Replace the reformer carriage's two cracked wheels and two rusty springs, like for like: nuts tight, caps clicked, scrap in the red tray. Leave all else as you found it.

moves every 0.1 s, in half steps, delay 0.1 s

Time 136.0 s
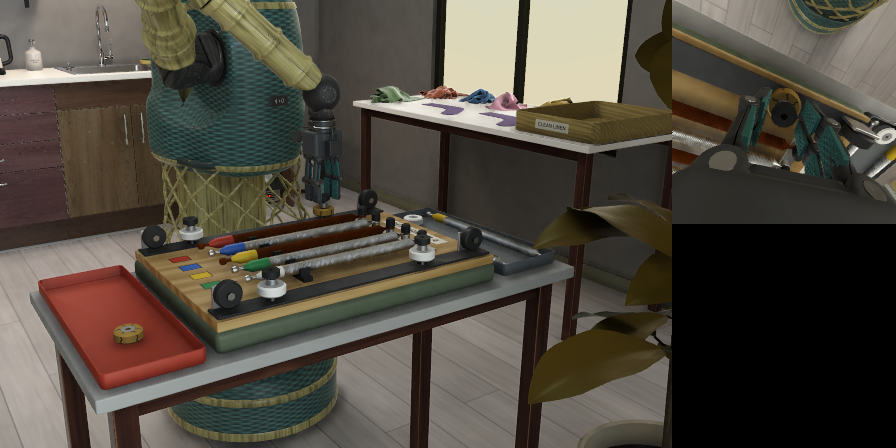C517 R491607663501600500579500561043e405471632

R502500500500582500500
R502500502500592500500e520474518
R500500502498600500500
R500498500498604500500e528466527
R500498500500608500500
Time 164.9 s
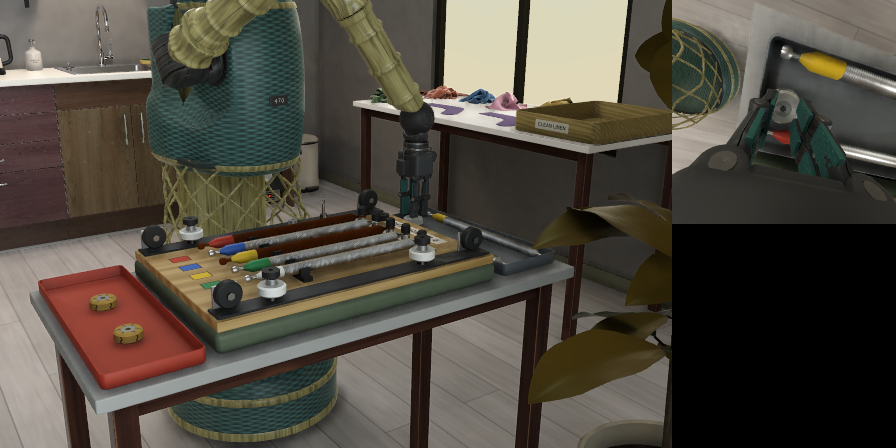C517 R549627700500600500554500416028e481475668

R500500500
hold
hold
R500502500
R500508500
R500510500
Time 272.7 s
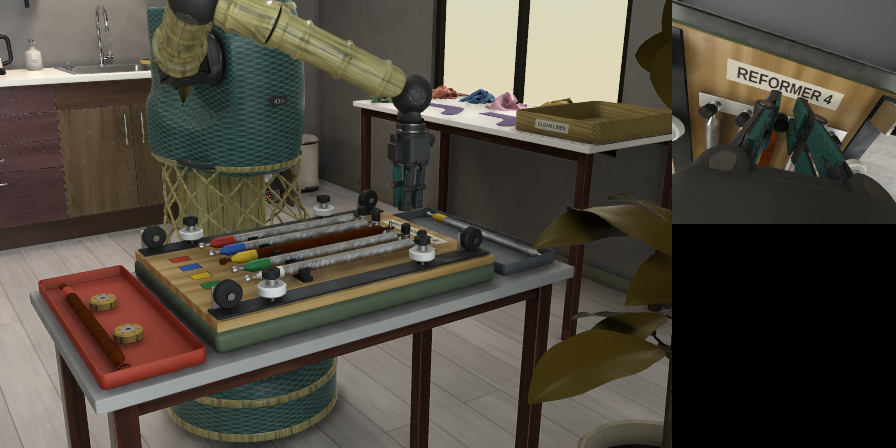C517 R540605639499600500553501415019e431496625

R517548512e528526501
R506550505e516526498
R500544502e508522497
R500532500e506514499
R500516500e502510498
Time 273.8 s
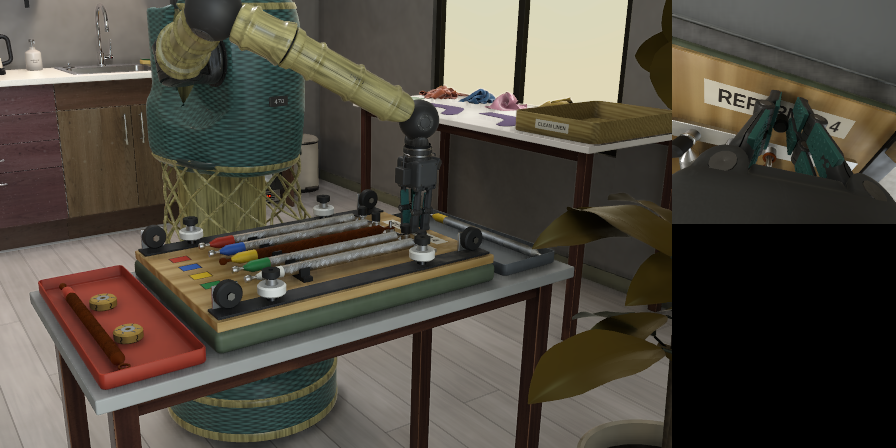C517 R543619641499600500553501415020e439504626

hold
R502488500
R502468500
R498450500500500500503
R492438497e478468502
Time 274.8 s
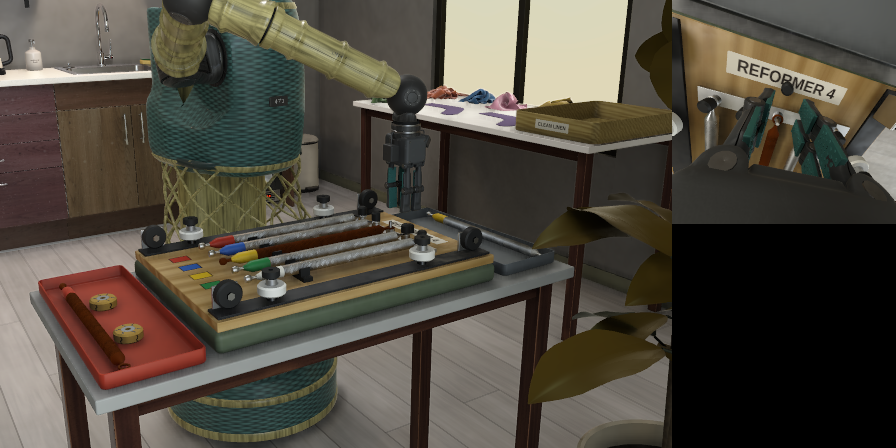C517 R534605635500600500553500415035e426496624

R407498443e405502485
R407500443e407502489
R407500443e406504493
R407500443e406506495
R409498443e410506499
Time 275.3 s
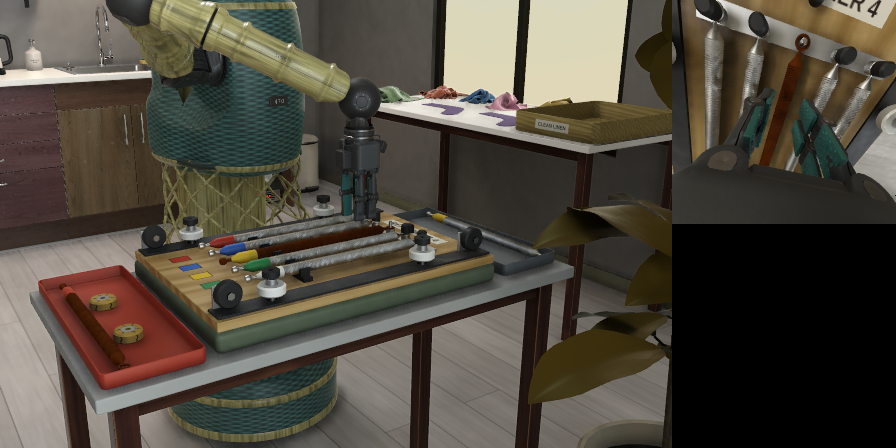C517 R508605619500600500553500415035e399497620

R418502450e422512500
R434506459e436514502
R455518471
R477540486
R492550495
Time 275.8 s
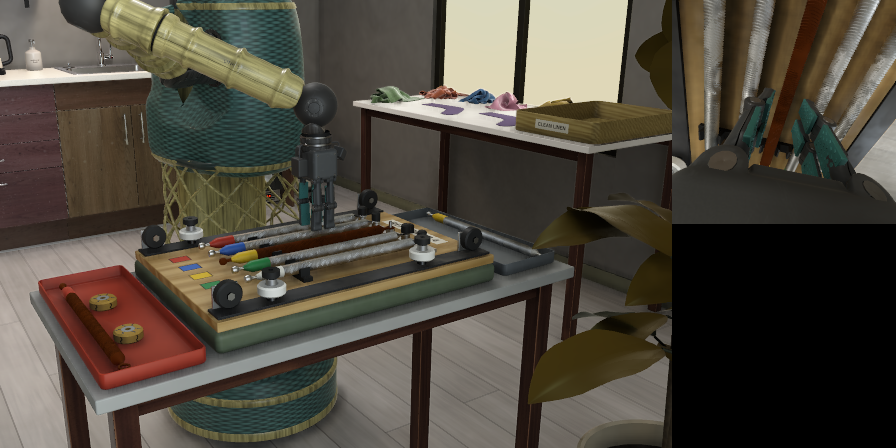C517 R488607607500600500553500415035e379500620

R500544500
R500530502e507516495
R500512502
hold
hold
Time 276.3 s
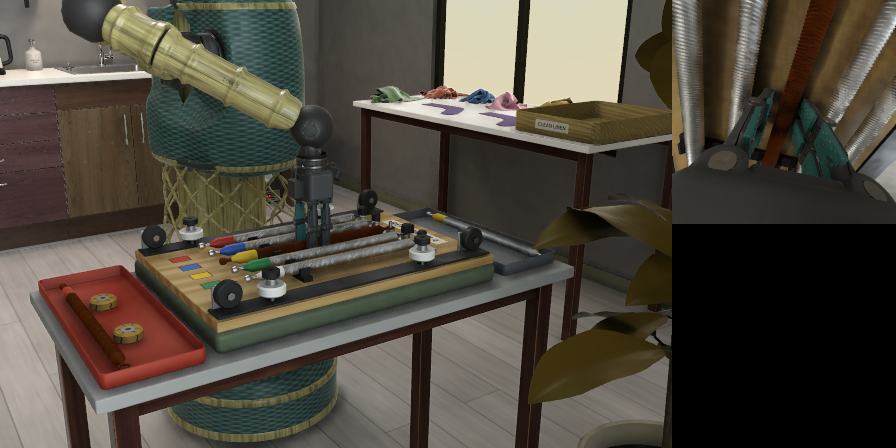C517 R487617606500600500553500415035e381504619

R502498502500500500465
hold
R500500500
hold
hold
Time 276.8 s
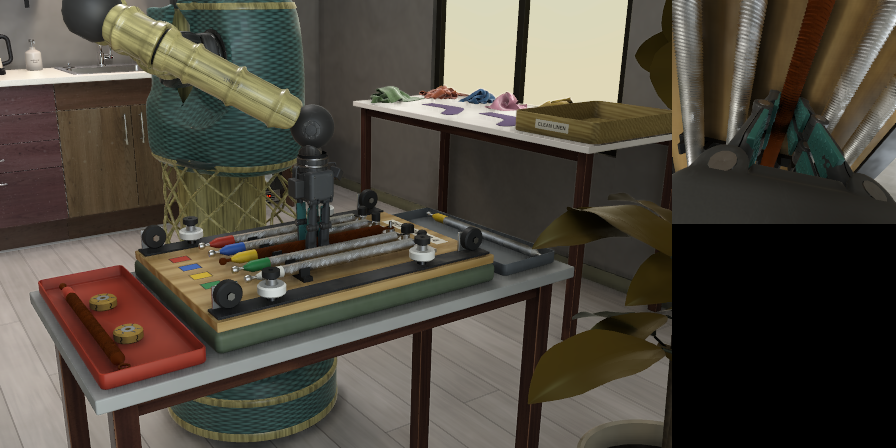C517 R487616606500600500553500415021e381504619

hold
R500480500
R500460500
R502442502e483476508
R502434502e483478508
R500426500e483474510
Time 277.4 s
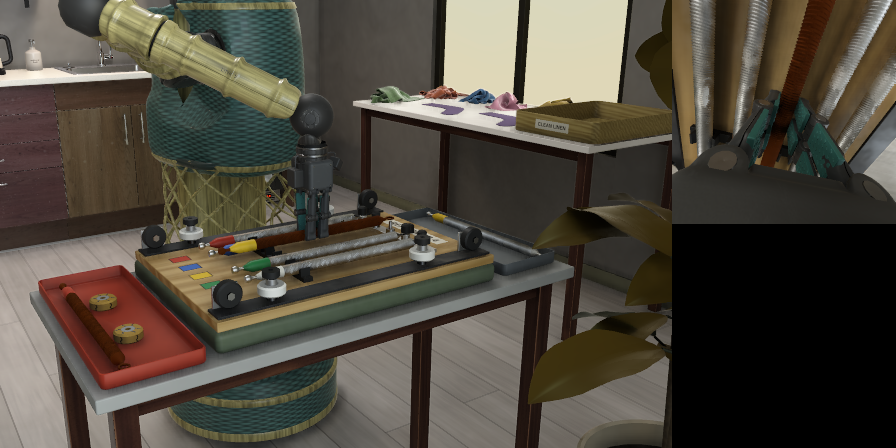C517 R487609606500600500553500415021e379501620

R494428495500504500500e479474512
R477446486500514500500e469482511
R460468476500524500500e459494510
R447486467500530500500e451502509
R437496462500534502500e447510509
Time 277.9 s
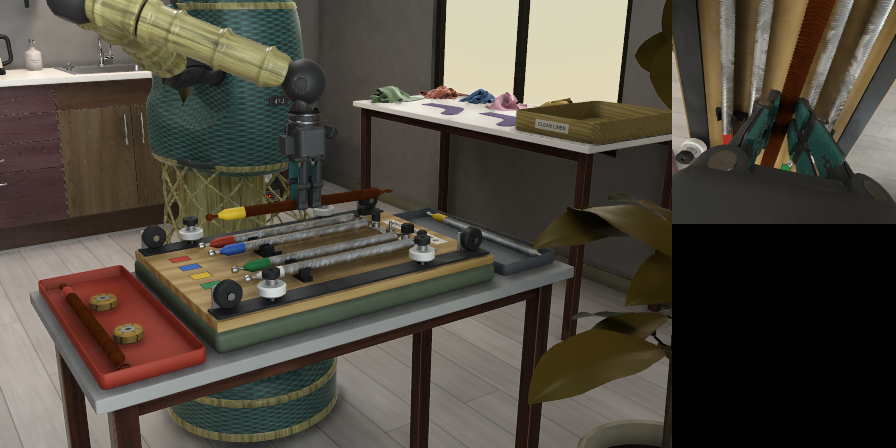C517 R482594603500600500544500410021e371496623

R436496460500536502500e445508511
R436498460500538500500e447508513
R436498460498538500500e444510515
R435498462498538502500
R435498462500538502500
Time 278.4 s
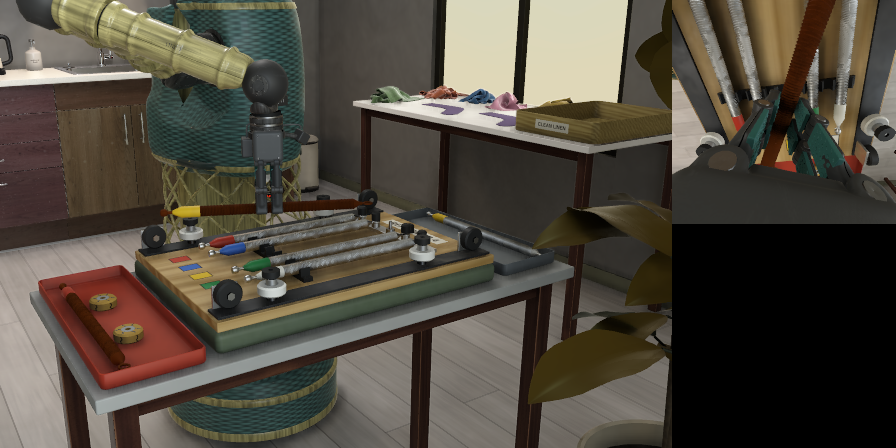C517 R464593591500600500510500401021e355499626

R436496460500538500500
R434498459500536500500e450518515
R434496459500536502500e454520514
R435498462500538502500
R435498462498538502500
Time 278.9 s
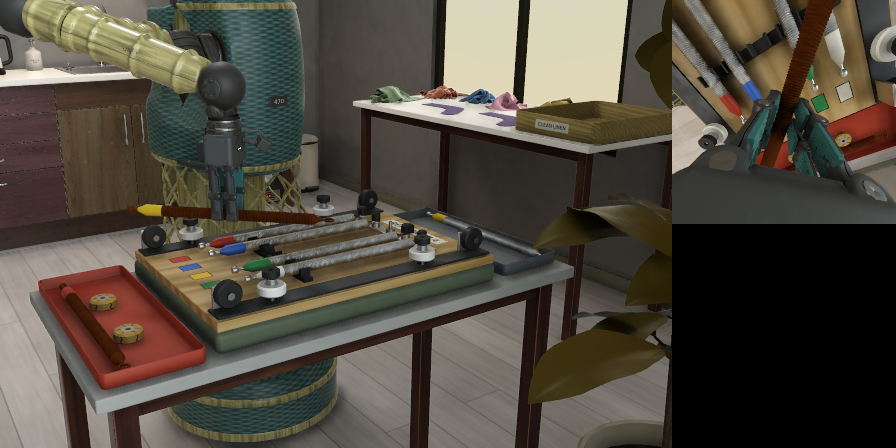C517 R446593580500600501474501403021e342503630

R435496462498536500500
R436496460500536500500e462522514
R434498459500538502500
R436498460500538502500
R438494460498538500500
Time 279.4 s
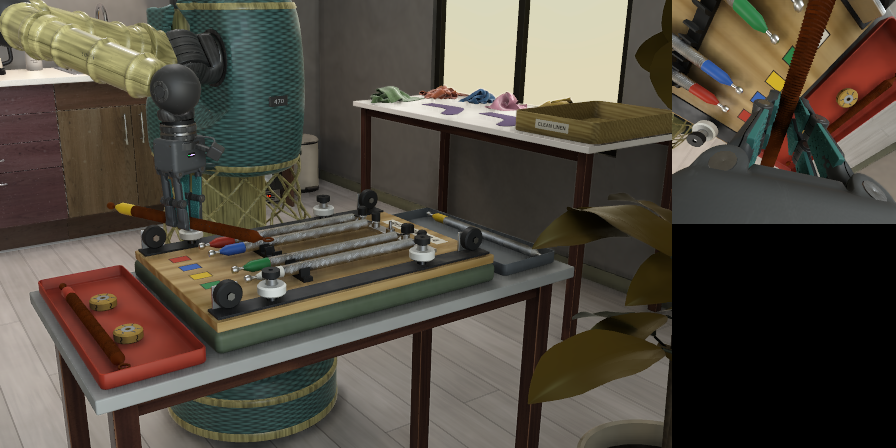C517 R427594569500600501441500419021e331507635

R437498462498536500500
R439514466500534502500
R447534469500530502500e485522505
R466566479498520502500e494528497
R487588491498508500500
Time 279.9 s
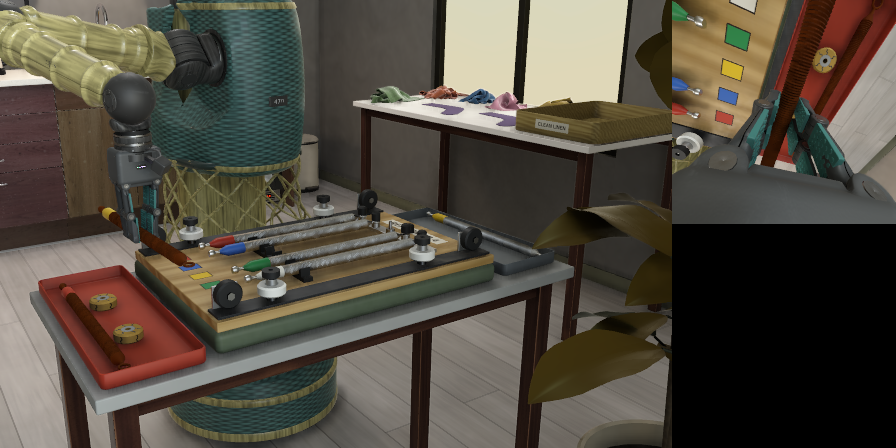C517 R410598558500600501418500443021e324512637

R498600500
R504600504
R505584507
R503566506e517520486
R506544505
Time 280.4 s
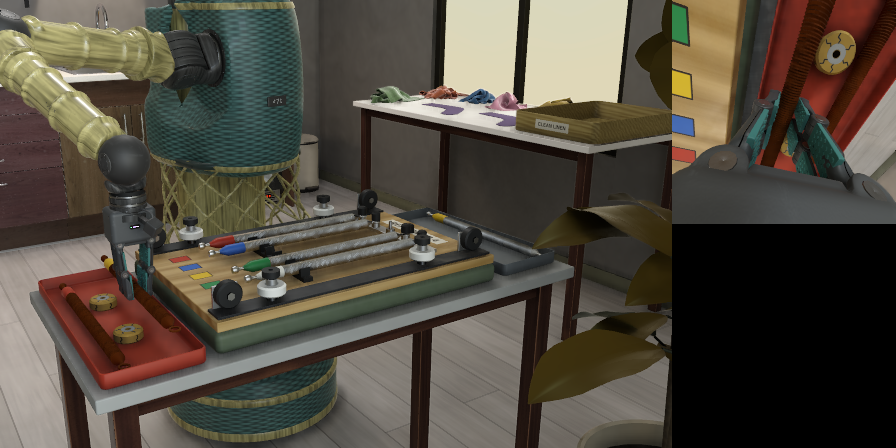C517 R408624556500600500415500447021e330516633

R504530504
R504514504
hold
hold
hold
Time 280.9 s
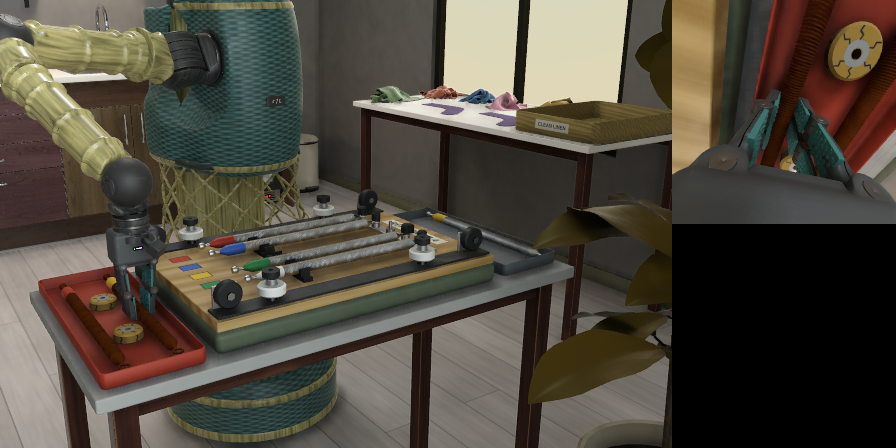C517 R408632557500600500416500446021e332518632

hold
hold
hold
hold
hold
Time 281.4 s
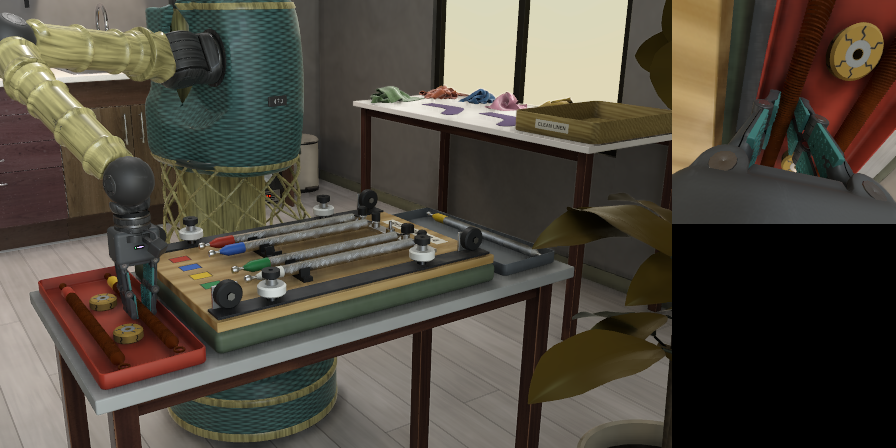C517 R408632557500600500416500446021e332518632

R498502500500500500510
hold
hold
hold
hold
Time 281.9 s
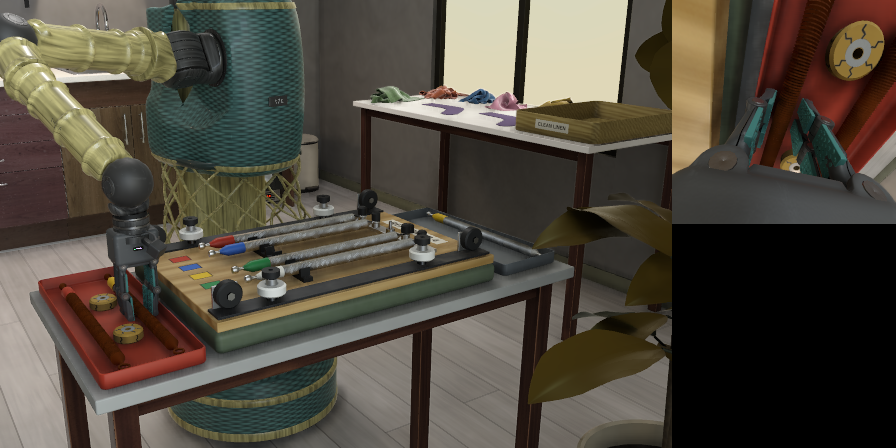C517 R408632557500600500416500446032e332519632

hold
R502498502
R502498502
R502496502
hold
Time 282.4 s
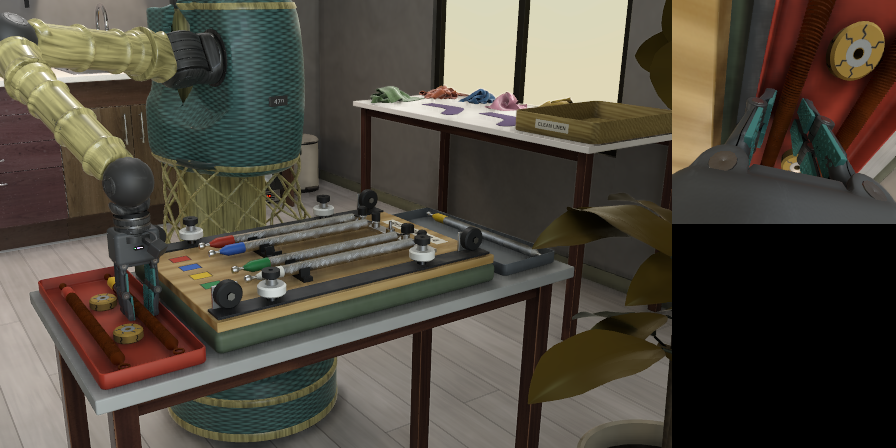C517 R408632557500600500416500446032e332519632

hold
hold
R502478502
R502454502
R502426502
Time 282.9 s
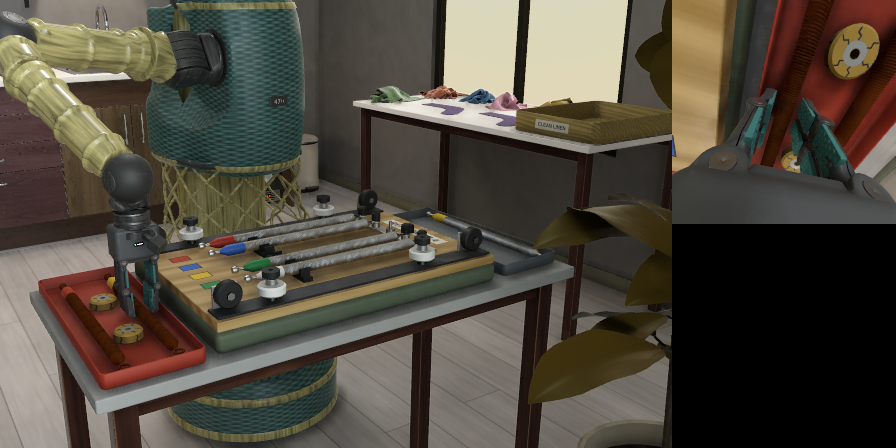C517 R408629557500600500416500446032e331518632

R502408500e474488518
R504396500
R506400503500500500469
R529412511
R552434519498500500500
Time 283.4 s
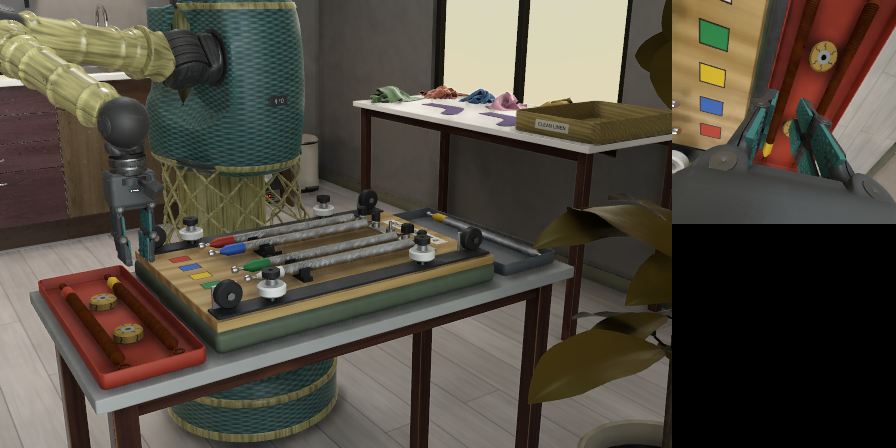C517 R410604557501600499416500446018e325514637

R578462526494500497500e527476489
R593486531492500495500e536480483
R601498536492500495500e546478478
R605498536492500495500e552476477
R605500536492500495500
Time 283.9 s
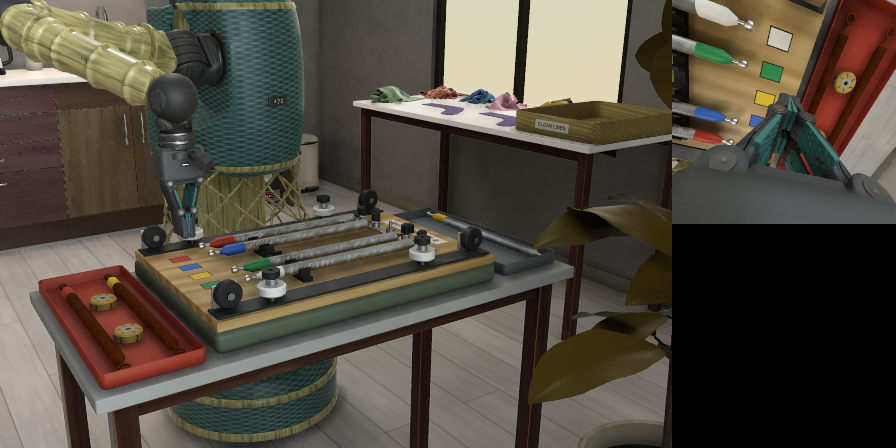C517 R433597565503600493416499446000e333507633

R603500536493500493500
R603500534491500493500e562476480
R601500534491500493500e564480480
R603500536493500493500e570478481
R605498536493500493500e576476481
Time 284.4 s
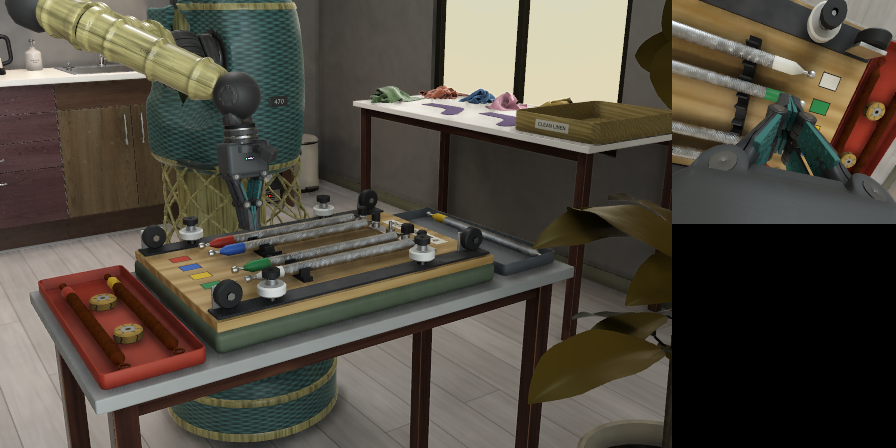C517 R461597575508599486416499446000e351499627

R605500536493500493500e580478484
R605498536491500493500e582480486
R603500536490500495500e584482488
R603498534493500493500e585486490
R603500534493500493500e587486494
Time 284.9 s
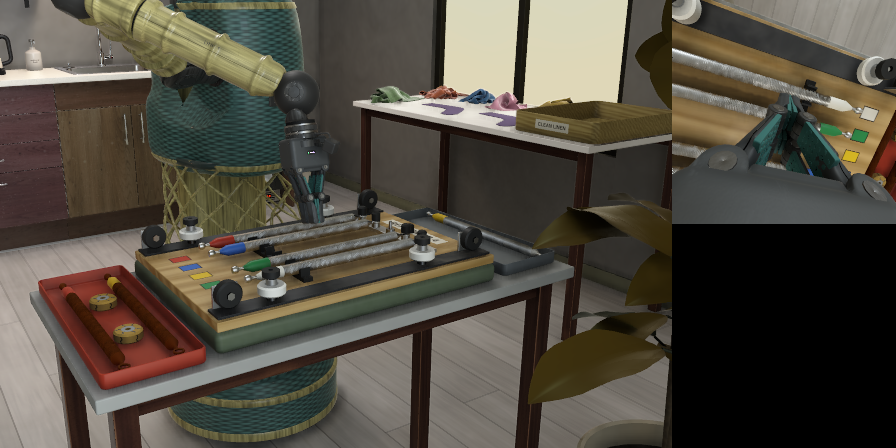C517 R490597585513597478415499447000e374493623

R601500536491500493500e587484498
R603498536491500493500e590488501
R605498534493500493500e594492503
R603500534492500495500e596494505
R603500534490500495500e594494509
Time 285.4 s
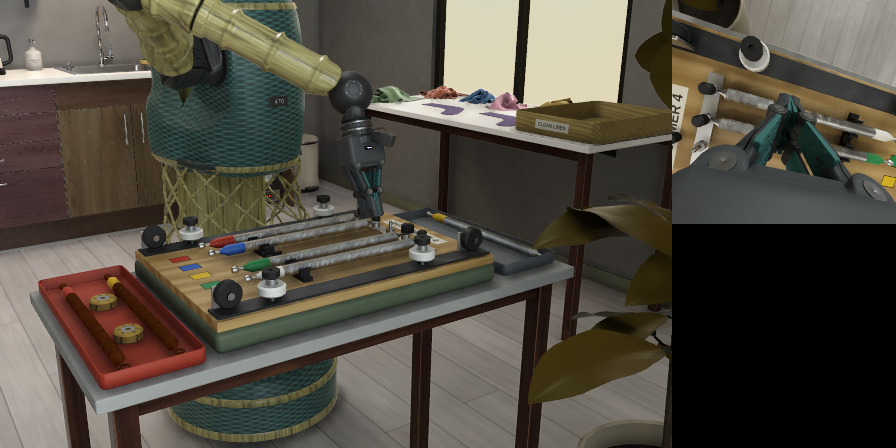C517 R519597594518594471415500447000e399489623

R603498536491500493500e593496513
R603498536491500493500e593500517
R603498534493498493500e593502519
R603500534492498495500e594504523
R603498536490500495500e594510525
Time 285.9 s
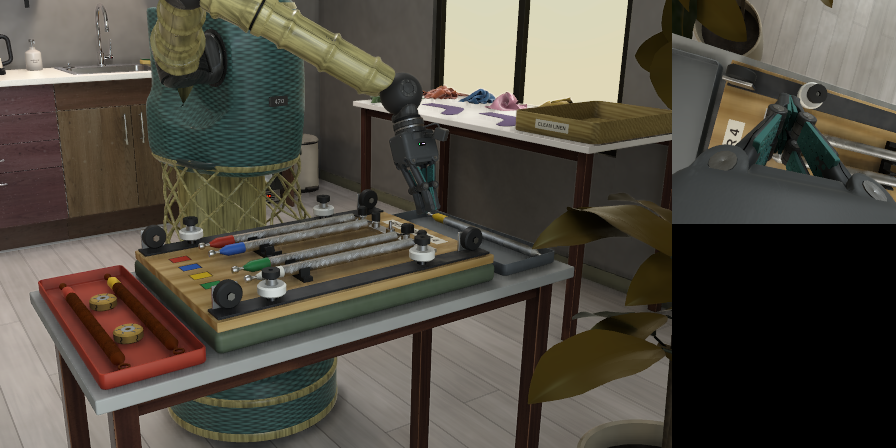C517 R548597604522591464415500447000e426489627

R603500536491500493500
R603500534491500493500
R603498534491500493500e591514537
R603498536491500493500e587522537
R603498534490500495500e586524541
